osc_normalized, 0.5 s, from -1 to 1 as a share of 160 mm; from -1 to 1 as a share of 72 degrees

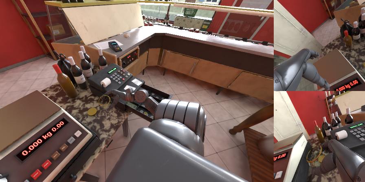R 390 -301 191, 43 76 -50, 90 -41 15, 74, tips 14 2 126, 20 94 127, 4 89 126, -13 90 122, -28 92 108. L 552 -21 510, 0 0 -100, -100 0 0, 96, tips 15 12 123, 21 -106 124, 4 -106 125, -13 -107 122, -28 -104 102. Camera 58 -73 673, 34 -62 -71, -86 -52 4

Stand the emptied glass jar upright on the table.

[-0.136, 0.101, -0.561, 0.158, -0.006, -0.163, -0.22, 0.000, 0.000, 0.000, 0.000, 0.000, 0.000, 0.000, 0.000, 0.000, 0.000, 0.000, 0.000, 0.000, 0.000, 0.000, -0.001, 0.002, 0.000, 0.000, 0.000, 0.000, -1.00, 0.000, 0.000, 0.000, 0.000, 0.000, 0.000, 0.000, 0.000, 0.000, 0.000, 0.000, 0.000, 0.000, 0.000, 0.000]
